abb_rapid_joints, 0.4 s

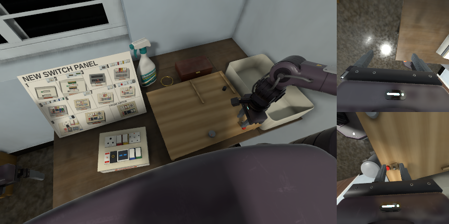R joints 95 98 -120 118 -67 -12 31, 291 -424 97, 0 1 -100, 97 -24 -1, 37. L joints 94 92 -113 115 -73 -8 112, 332 420 127, 0 0 -100, 0 -100 0, 110. Torso joints 743. Base. Head -20 60. Camera 115 -23 697, 47 -17 -87, -34 -94 0
T_ROB_R: MoveAbsJ [94.5,98.3,-120.0,118.1,-67.3,-11.7,31.3], vmax, fine, tool0;
T_ROB_R: g_MoveTo 37.1;
T_ROB_L: MoveAbsJ [94.2,92.0,-113.0,115.3,-73.0,-8.0,112.1], vmax, fine, tool0;
T_ROB_L: g_MoveTo 110.0;
Set_torso [742.6];
Set_base [0.0,0.0,0.0];
Set_head [-19.9,60.1];

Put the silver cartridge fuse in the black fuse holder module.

T_ROB_R: MoveAbsJ [93.7,99.1,-119.8,116.1,-66.3,-11.8,28.5], vmax, fine, tool0;
Set_base [0.1,0.0,0.0];
